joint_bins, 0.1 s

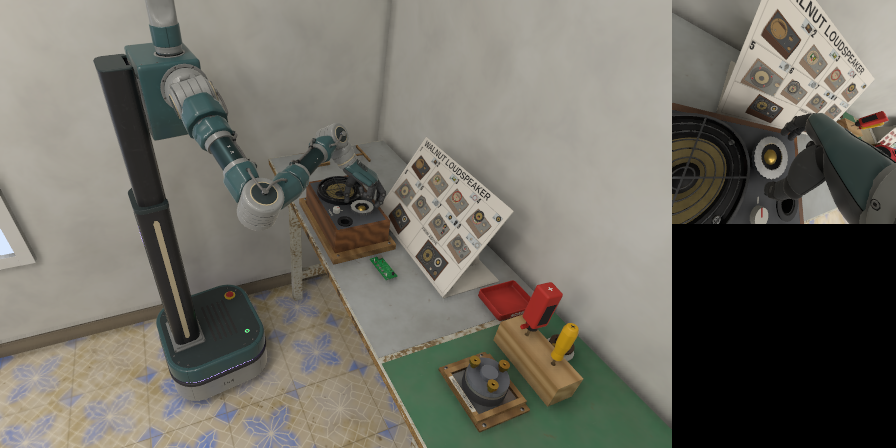R joints 10 64 -16 119 31 -88 63, 463 -374 138, -8 -7 -99, 83 -56 -3, 76, tips 15 1 124, 24 93 125, 7 93 125, -10 41 66, -21 39 60. Torso joints 770. Base. Camera -160 -1270 898, 40 68 -62, 87 -49 3

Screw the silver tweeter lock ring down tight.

131 131 125 127 133 130 115 202 128 128 128 128 128 128 128 128 128 128 128 128 128 128 128 128 128 128 128
